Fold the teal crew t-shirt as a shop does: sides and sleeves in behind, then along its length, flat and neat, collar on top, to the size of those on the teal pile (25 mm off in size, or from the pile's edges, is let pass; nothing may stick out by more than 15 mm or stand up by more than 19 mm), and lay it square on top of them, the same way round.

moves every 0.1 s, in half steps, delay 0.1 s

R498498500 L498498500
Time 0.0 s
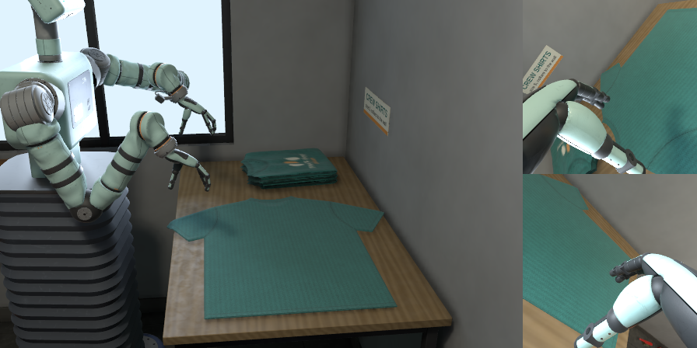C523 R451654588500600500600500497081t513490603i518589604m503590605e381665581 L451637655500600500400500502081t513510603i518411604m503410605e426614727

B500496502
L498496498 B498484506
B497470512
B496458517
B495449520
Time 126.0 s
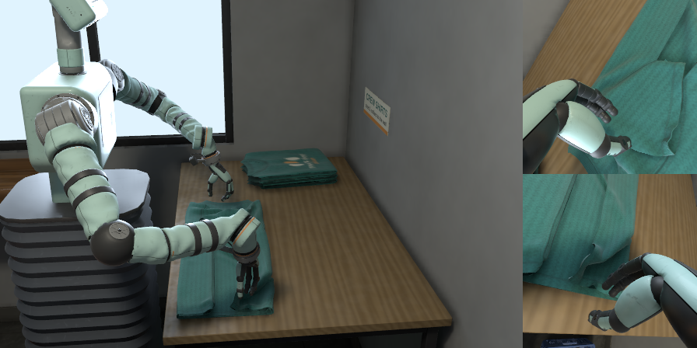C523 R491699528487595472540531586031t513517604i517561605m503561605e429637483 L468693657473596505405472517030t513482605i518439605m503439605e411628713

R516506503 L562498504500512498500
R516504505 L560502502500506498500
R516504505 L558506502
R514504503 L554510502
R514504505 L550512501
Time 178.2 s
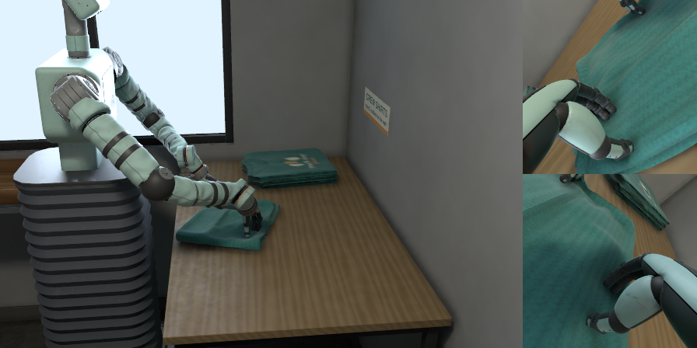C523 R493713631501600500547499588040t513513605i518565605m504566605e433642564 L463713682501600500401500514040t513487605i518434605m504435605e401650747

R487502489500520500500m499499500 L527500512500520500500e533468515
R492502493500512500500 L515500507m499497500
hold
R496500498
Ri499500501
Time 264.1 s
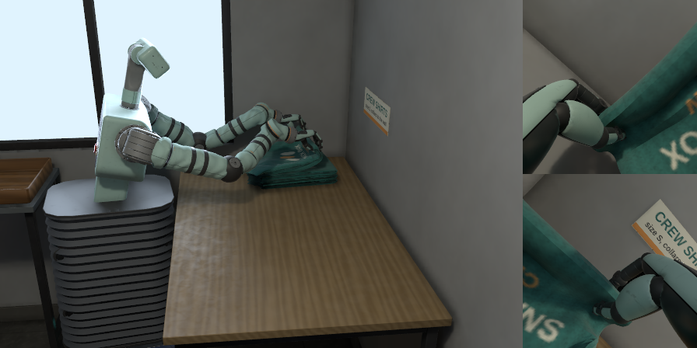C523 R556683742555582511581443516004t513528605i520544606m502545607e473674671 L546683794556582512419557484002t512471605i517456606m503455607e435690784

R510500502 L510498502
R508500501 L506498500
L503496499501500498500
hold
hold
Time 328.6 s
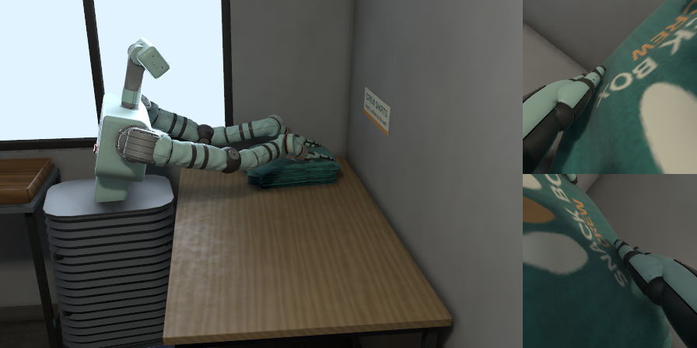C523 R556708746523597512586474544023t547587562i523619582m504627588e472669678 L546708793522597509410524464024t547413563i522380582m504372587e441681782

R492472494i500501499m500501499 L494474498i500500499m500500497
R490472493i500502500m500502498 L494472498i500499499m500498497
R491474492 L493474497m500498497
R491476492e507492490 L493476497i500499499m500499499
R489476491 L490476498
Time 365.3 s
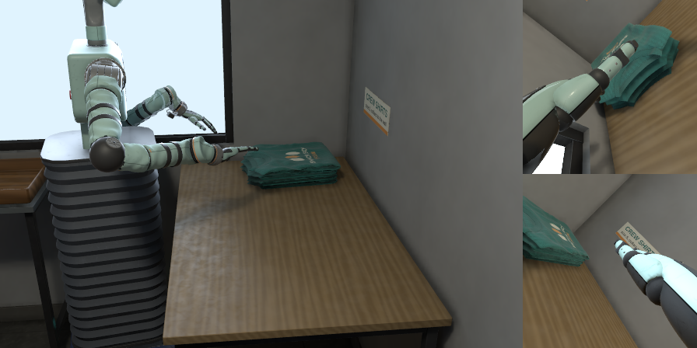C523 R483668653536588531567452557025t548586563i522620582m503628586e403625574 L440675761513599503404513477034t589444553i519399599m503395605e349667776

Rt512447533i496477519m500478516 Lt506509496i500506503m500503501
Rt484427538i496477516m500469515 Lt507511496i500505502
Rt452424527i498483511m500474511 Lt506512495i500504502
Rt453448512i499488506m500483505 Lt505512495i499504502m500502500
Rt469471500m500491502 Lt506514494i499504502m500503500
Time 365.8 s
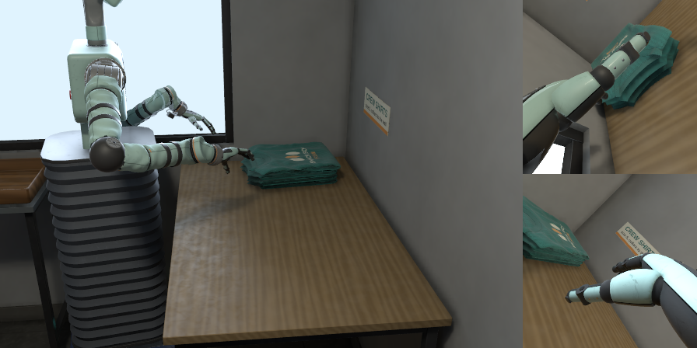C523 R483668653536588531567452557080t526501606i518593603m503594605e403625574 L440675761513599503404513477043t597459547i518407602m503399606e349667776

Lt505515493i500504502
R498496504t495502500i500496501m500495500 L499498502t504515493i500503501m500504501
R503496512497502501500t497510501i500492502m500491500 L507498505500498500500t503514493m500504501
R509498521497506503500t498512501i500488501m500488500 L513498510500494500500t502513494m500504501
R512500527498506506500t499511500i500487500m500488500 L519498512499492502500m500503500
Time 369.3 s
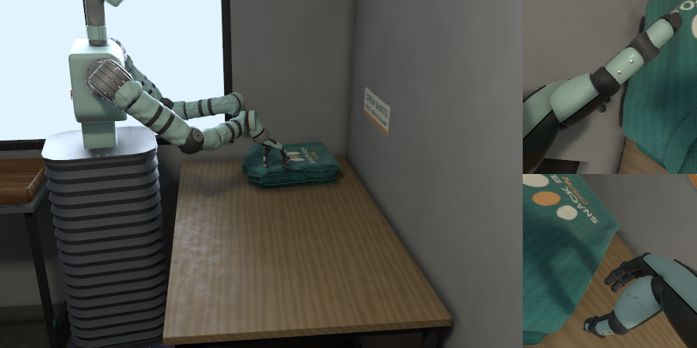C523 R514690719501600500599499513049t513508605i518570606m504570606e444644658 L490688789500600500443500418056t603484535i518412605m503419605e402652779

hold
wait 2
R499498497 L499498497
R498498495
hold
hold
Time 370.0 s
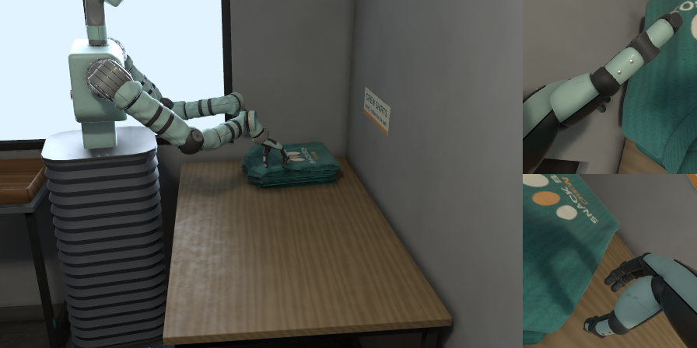C523 R514690719501600500599499513049t513508605i518570606m504570606e443644657 L490689788500600500443500418056t603484535i518412605m503419605e402652779

hold
R498502499 L498502504
R497508501 L499508508
R497512501 L498514510
R497516501 L497516512
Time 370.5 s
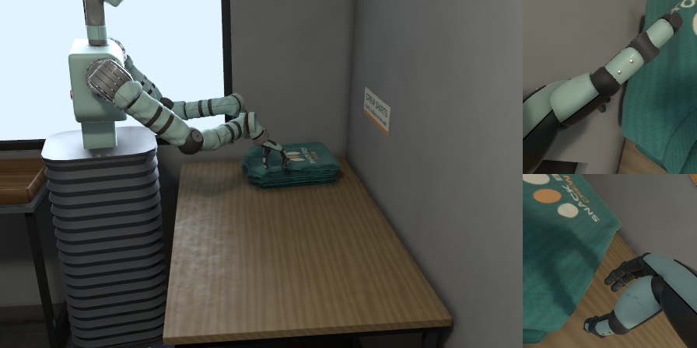C523 R514692719501600500599499513049t513508605i518570606m504570606e443644658 L490691790500600500443500418056t603484535i518412605m503419605e402652780

R497518501 L498520510
R498518499 L498522506
R498520499 L497524501
R496520498 L499524497
R496518498 L499524497
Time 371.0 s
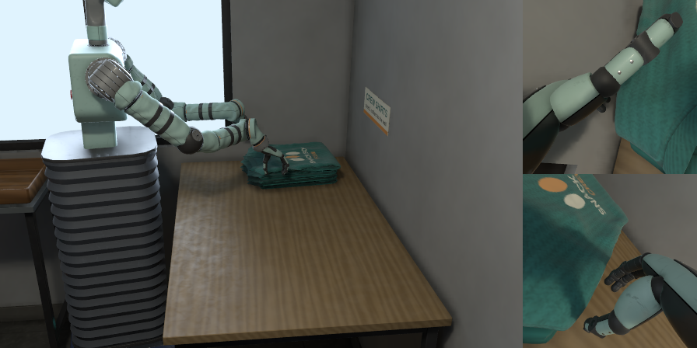C523 R514699719501600500599499513049t513508605i518570606m504570606e443645659 L490698791499600500443500418056t603484535i518412605m503419605e402652780

R499516497 L498520499
R499512497 L498516499
R498508499 L498514499
R498504499
hold
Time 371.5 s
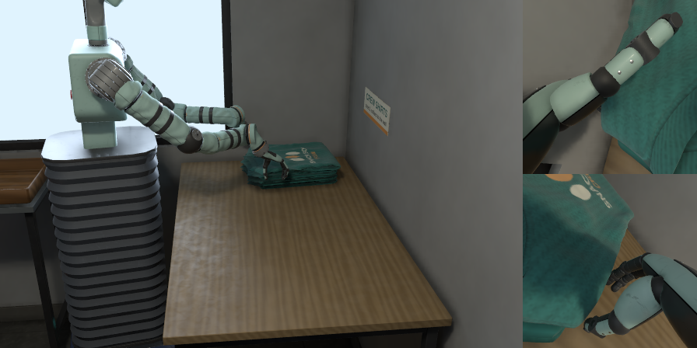C523 R514703719501600500599499513049t513508605i518570606m504570606e442644660 L490703791500600500443500418056t603484535i518412605m503419605e402652780

hold
L497496497
R497496501 L499496493
R497496503 L499496491
R496496505 L499496491
R496496505 L499496491
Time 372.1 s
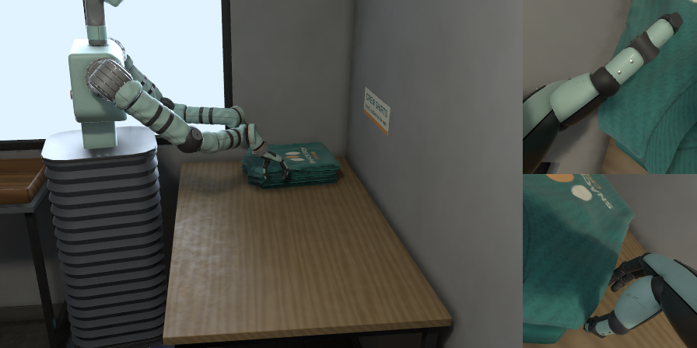C523 R514702720501600500599499513049t513508605i518570606m504570606e442644661 L490703790500600500443500418056t603484535i518412605m503419605e402652779

R498496506 L500496489
R498496506 L501496487
R496496505 L501494487
R497496503 L500494489
R497496503 L500494489
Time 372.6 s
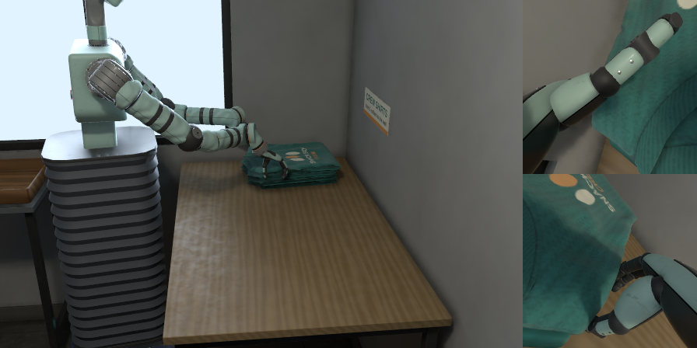C523 R514702722501600500599499513049t513508605i518570606m504570606e442644662 L491703787500600500443500418056t603484535i518412605m503419605e403652778

R496496505 L500496489
R497496503 L499496491
R497496503 L499496491
hold
R497496501 L500496496
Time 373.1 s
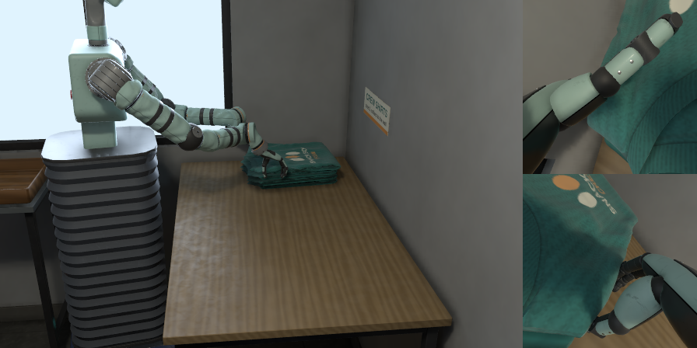C523 R513702723501600500599499513049t513508605i518570606m504570606e442643664 L491703785500600500443500418057t603484535i517411604m503419605e404652776

hold
R498496499
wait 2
R498496495i501501500 L497496503
R499498493i501501499 L495496507
R500498489 L495498511
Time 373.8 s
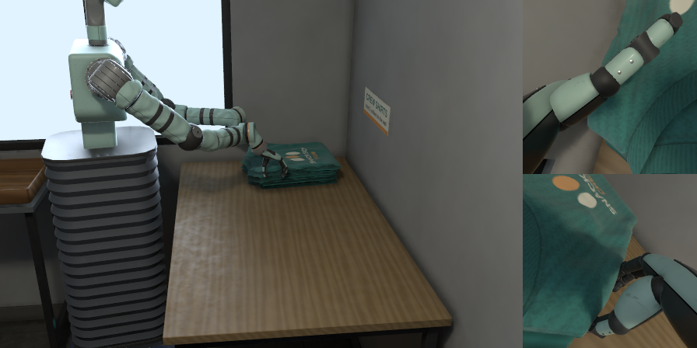C523 R513702723501600500599499513050t513508605i518571606m504570606e442643663 L491702786500600500443500418057t603484535i518411604m503419605e403652776

R501498487 L496498516e500494515
R499498487 L495498517
R498498488i499500501 L493498517
R500498489 L495498513
R499498491 L496498509
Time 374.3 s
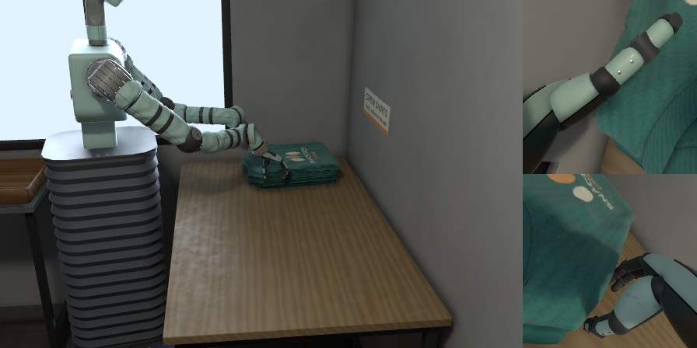C523 R514703720501600500599499513050t513508605i518571605m504570606e442644661 L490703790500600500443500418056t603484535i518412604m503419605e402652780

Ri500499500 L496496505
R499496497 L497496501
hold
hold
R498494499 L498494499
hold
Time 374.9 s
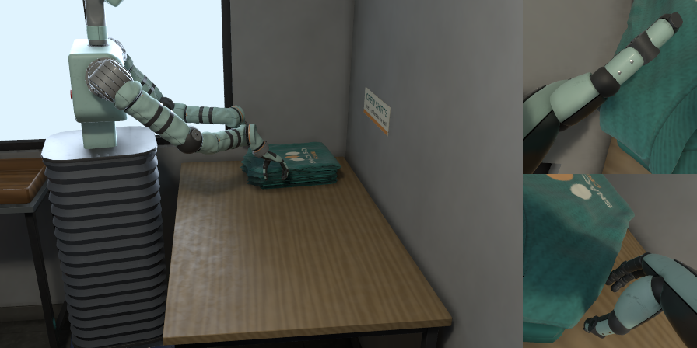C523 R514702719501600500599499513049t513508605i518570606m504570606e442645660 L490703791500600500443500418056t603484535i518412604m503419605e402652780

R498492499 L501492498
L501490498
R501492498 L501490498
R501492498 L503492499
R500492500 L503492499
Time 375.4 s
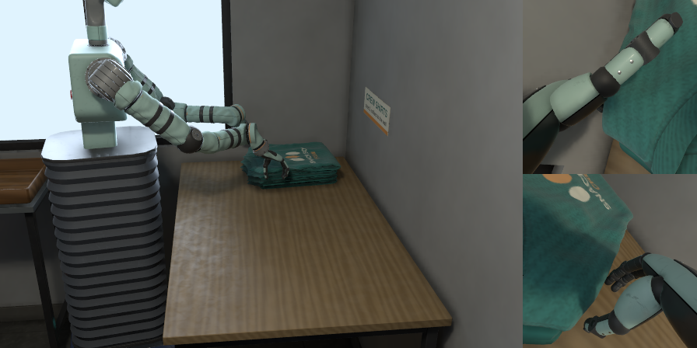C523 R514701719501600500599499513049t513508605i518570606m504570606e442644660 L491701791500600500443500418056t603484535i518412604m503419605e403651780

R497492501 L501490498
R497492501 L501490498
R497492501
L501494498
R499494502
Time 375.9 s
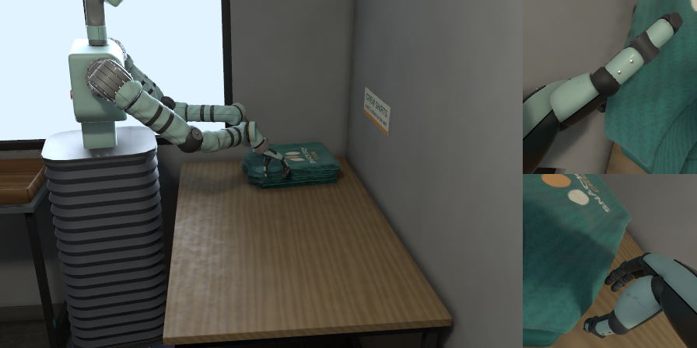C523 R514700720501600500599499513049t513508605i518570606m504570606e443644661 L492700791500600500443500418056t603484535i518412604m503419605e404651780

R499494502 L500496496
R497496503 L499496491
R496496505e507492503 L500496489
R496496505 L500496489
R496496505 L500496489
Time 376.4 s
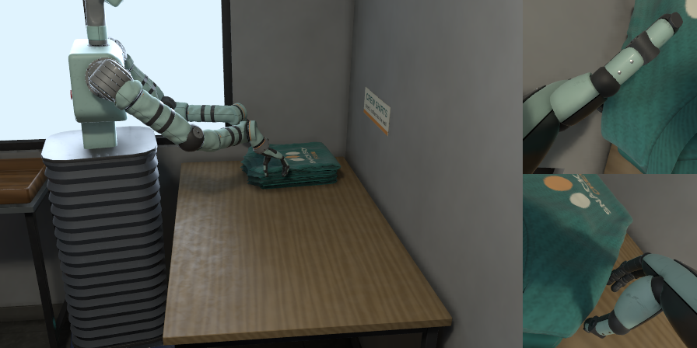C523 R514700721501600500599499513049t513508605i518570606m504570606e443643661 L492700789500600500443500418056t603484535i518412604m503419605e404651779

R498494506 L500496489
R498496506 L498496488
R495496507 L500496489
R496496505 L500496489
R496496505 L499496491
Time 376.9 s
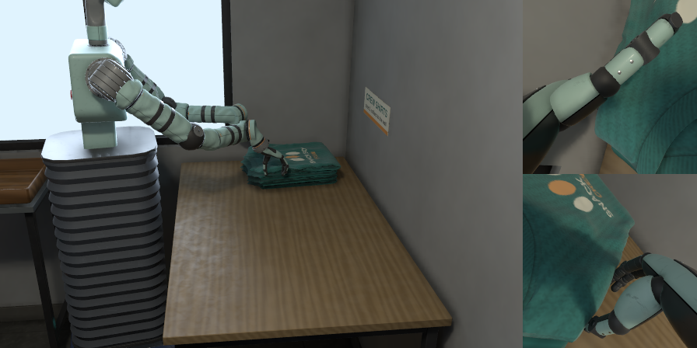C523 R514700723501600500599499513049t513508605i518570606m504570606e443643663 L493700787500600500443500418056t603484535i518412604m503419605e405651777

R496496505 L499496491
R498496504 L499496491
R498496504 L499496491
R497498503 L499496491
R497498503 L499496491
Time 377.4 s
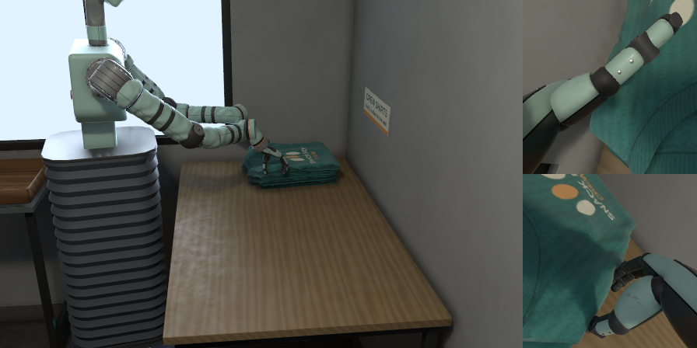C523 R514700725501600500599499513049t513508605i518570606m504570606e443642665 L493700784500600500443500418056t603484535i518412604m503419605e405651776

R497496503 L501496492
R497496503 L500496494
R497496503 L499498493
R497496503 L498498495
R497496503 L498496495
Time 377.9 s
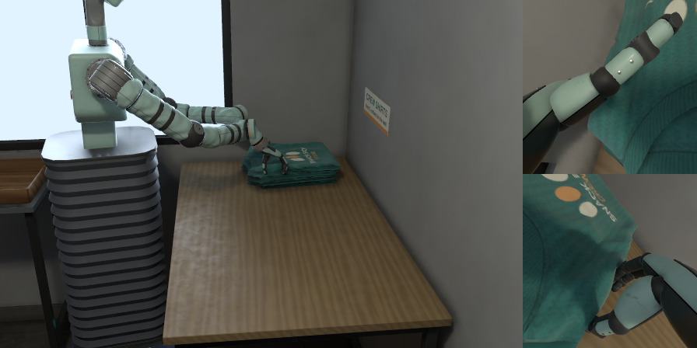C523 R513700726501600500599499513049t513508605i518570606m504570606e443641666 L494700783500600500443500418057t603484535i518411604m503419605e406651775

L498496495
R497496501 L500498496
hold
hold
hold
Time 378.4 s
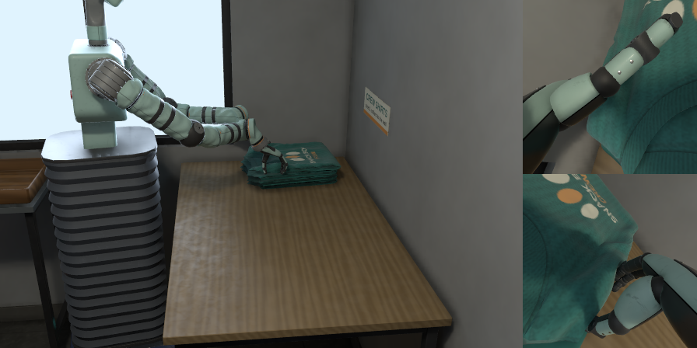C523 R513700727501600500599499513049t513508605i518570606m504570606e443641666 L494700782500600500443500418057t603484535i518411604m503419605e406651774

L496496498
hold
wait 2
L499496497
L500496496
L499496491
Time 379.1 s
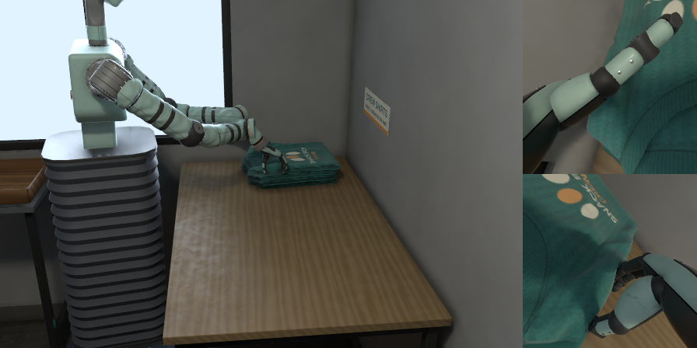C523 R513700727501600500599499513049t513508605i518570606m504570606e443641666 L494700782500600500443500418057t603484535i518411604m503419605e406651774

L499498491
R498498499 L499498491
R497498501 L500496489
R497496501 L500496489
L499498491
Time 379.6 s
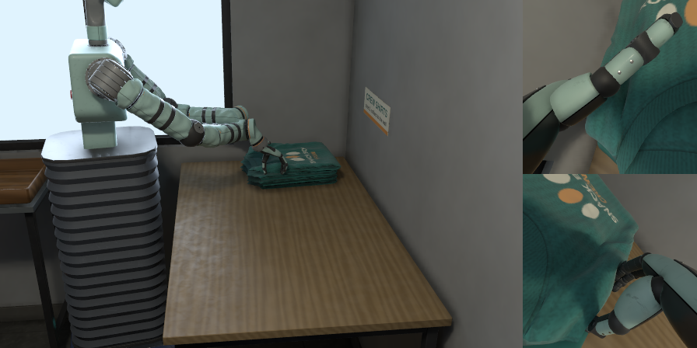C523 R513700727501600500599499513049t513508605i518570606m504570606e443641667 L494700779500600500443500418057t603484535i518411604m503419605e407651773

L499498493
L499496493
hold
hold
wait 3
R498494499 L498494499
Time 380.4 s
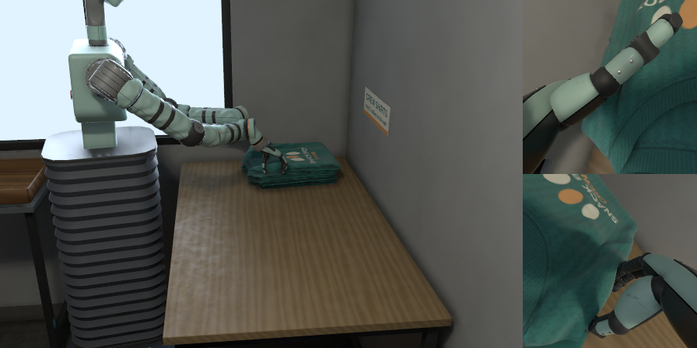C523 R513700727501600500599499513049t513508605i518570606m504570606e443641667 L495700778500600500443500418057t603484535i518411604m503419605e407651772

R497492497i500501500 L498490499
R498492495 L497488501
R498494495 L497490501
R499494493 L497492503
R499494491 L496492505
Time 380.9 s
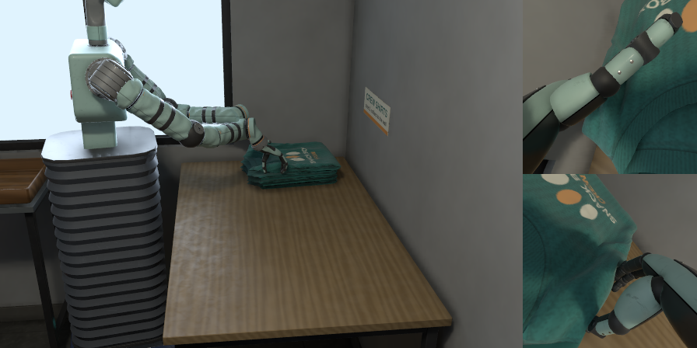C523 R513699726501600500599499513050t513508605i518571606m504570606e443641666 L494698779500600500443500418057t603484535i518412604m503419605e407651772

R499494491 L497494507
R499496491 L495494511
R500496489 L495494513
R498494488 L494496515e499496517
R499494487 L494494515
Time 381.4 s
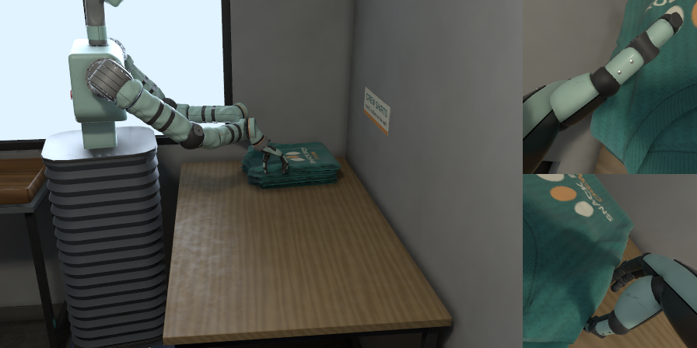C523 R514698724501600500599499513050t513508605i518571606m504570606e443643663 L494698782500600500443500418057t603484535i518412604m503419605e406651775

R499494487 L493492517
R499492487 L493494517
R499492487 L493494517
R499492487 L493492517
R498490488i500499500 L494490515
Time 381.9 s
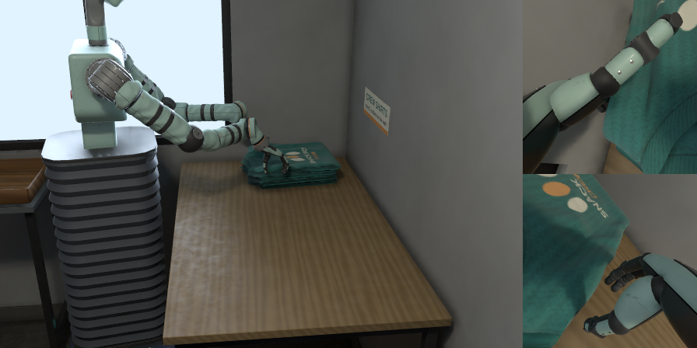C523 R514697721501600500599499513050t513508605i518571606m504570606e443644660 L492697787500600500443500418057t603484535i518412604m503419605e404651778

R499490493 L493490512
R498490495 L492490508
R497488497 L494488504
R497488497 L496488500
R499488497 L496486498
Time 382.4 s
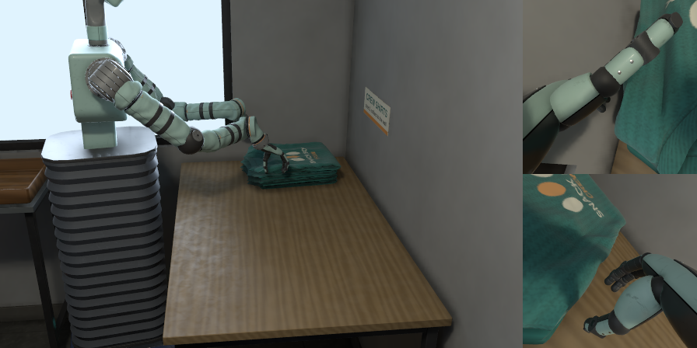C523 R514695719501600500599499513049t513508605i518570606m504570606e443644658 L491694789500600500443500418057t603484535i518412604m503419605e403652779

R499488497 L494484498
R497486497 L494484498
R497486497 L494486498
R498488499 L496484498
R498488499 L496484498
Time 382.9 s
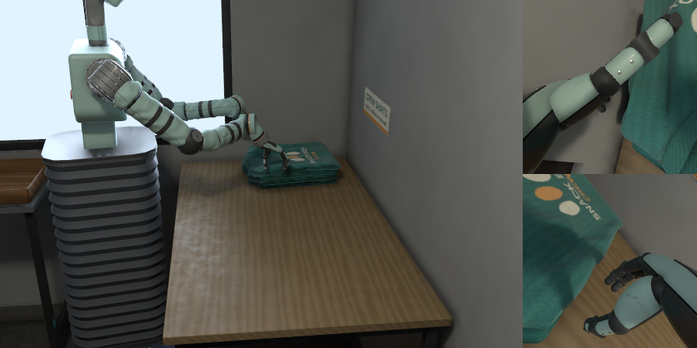C523 R514692719501600500599499513049t513508605i518570606m504570606e443644658 L490691789500600500443500418057t603484535i518412604m503419605e402652779

R496488498 L495486496
R497490497 L495486496
R499490497 L497486497
R498490499 L497488497
hold
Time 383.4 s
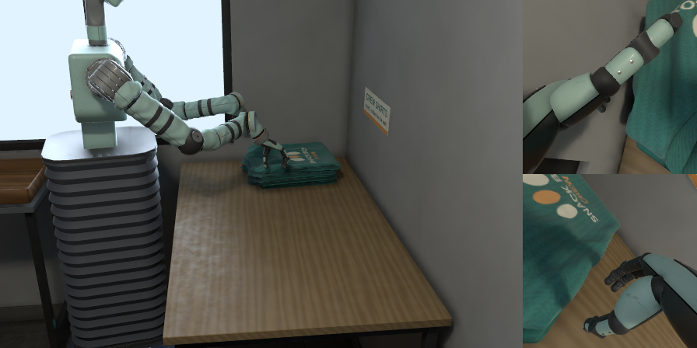C523 R514690719501600500599499513049t513508605i518570606m504570606e443644657 L490688788500600500443500418057t603484535i518412604m503419605e402652779

hold
hold
R498496490502496496500 L492492492500502500500
R495494481503490493500 L487490486501504498500
R494494474504486491500 L482488481501504498500
R493492471504486486500 L479488478503504499500
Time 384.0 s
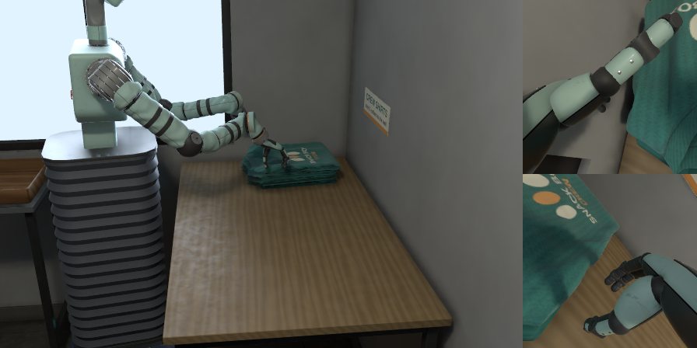C523 R514690717505600501598495518049t513508605i518570606m504570606e442647651 L488687787500600501442501419057t603484535i518412604m503419605e400654778

R492494468504484484500 L477488477503506499500
R491496464504482484500e493508434 L476488475503508497500
R492496462505480483500 L472490473503508497500e478512500
R491498459506478481500 L470492472503508497500e477512499
R491498459508476482500 L469492472503508499500e476514496
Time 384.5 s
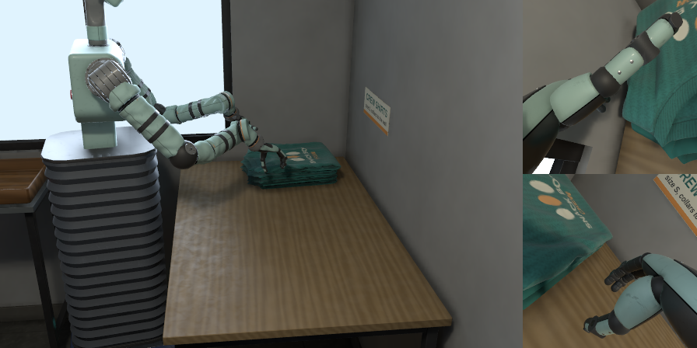C523 R513689707520598507592479534049t513508605i518570606m504570606e439650633 L482684780503600503437504423057t603484535i518412604m503419605e393658777

R490498457510476482500 L468494469503508499500
R491500455514476482500 L467498471503510497500
R490504457514476482500 L467498471504510495500
R490506457514476482500 L467502471505510493500
R490508457516476483500 L466506473507510494500
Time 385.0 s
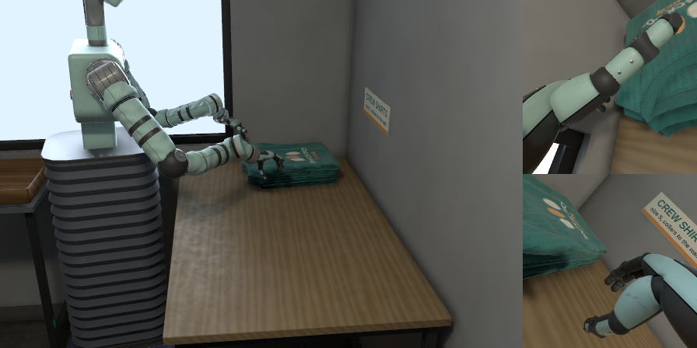C523 R511690696533592523577460550049t513508605i518570606m504570606e434648614 L473684772507600507430510429057t603484535i518412604m503419605e384663776

R491508459515476485500 L468508473506508496500
R492510462513478484500 L468508473504508495500
R491512464513480484500 L471510477504508495500e472504510
R492510468513480486500 L472512479503508497500e475502513
R493510471512482488500 L473512482502508496500
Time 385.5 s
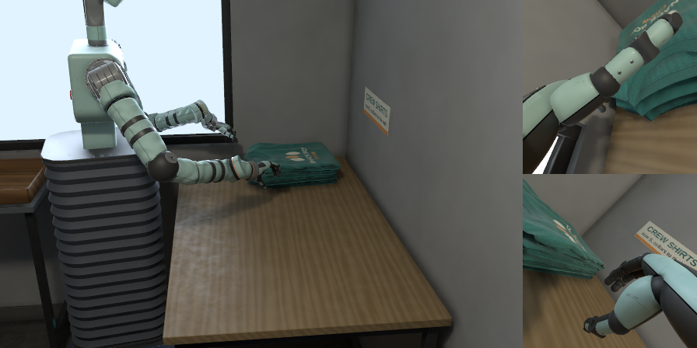C523 R509693686539582542557442558049t513508605i518570606m504570606e430645605 L465687765513599511425517436057t603484535i518412604m503419605e376665777

R493508475511484489500 L477510484502506496500
R493508480508486491500 L479510487503506497500
R496506483506490492500 L483506489
R498502490504494495500 L492502494501502498500
L496500498
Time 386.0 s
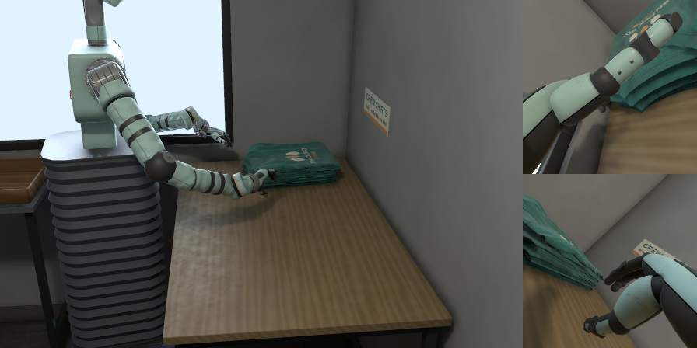C523 R508695680540574553544433560049t513508605i518570606m504570606e430645604 L460690760516598513423521440057t603484535i518412604m503419605e371665778

hold
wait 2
R497496501
R497496503
L497498503
hold
